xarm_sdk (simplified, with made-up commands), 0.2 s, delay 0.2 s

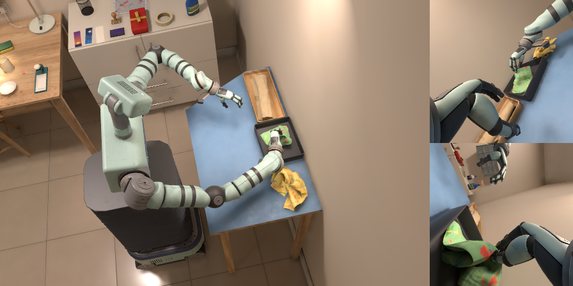R 691 21 83, 50 52 -69, 0 80 61, 0, tips 12 29 106, 17 43 106, 3 41 106. L 517 198 133, 31 -15 -94, -85 40 -34, 58, tips 13 -4 104, 18 -74 105, 3 -74 105. Base. Camera 353 -902 1616, 2 53 -85, 98 -19 -9
right.set_servo_cartesian([691.4, 20.8, 83.5, 138.7, 23.3, 160.5])
right.set_gripper_position(0)
right.move_thumb(12.4, 29.4, 105.5)
right.move_index(17.1, 43.0, 105.7)
right.move_middle(3.3, 40.7, 106.4)
left.set_servo_cartesian([516.6, 198.5, 132.8, -159.9, 0.0, -115.0])
left.set_gripper_position(610)
left.move_thumb(13.0, -4.0, 104.3)
left.move_index(18.0, -74.4, 105.4)
left.move_middle(3.2, -74.5, 105.4)
base.move(0.0, 0.0, 0.0)

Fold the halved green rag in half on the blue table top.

right.set_servo_cartesian([691.5, 19.4, 82.3, 140.2, 23.9, 161.2])
right.move_thumb(13.6, 44.1, 100.9)
right.move_index(16.6, 34.4, 102.9)
right.move_middle(4.1, 35.2, 103.9)
left.set_servo_cartesian([516.5, 198.5, 132.8, -159.9, 0.0, -115.0])
left.set_gripper_position(609)
left.move_thumb(12.2, -4.1, 104.3)
left.move_index(18.0, -74.6, 105.4)
left.move_middle(3.2, -74.7, 105.5)
base.move(0.0, -0.1, 0.0)
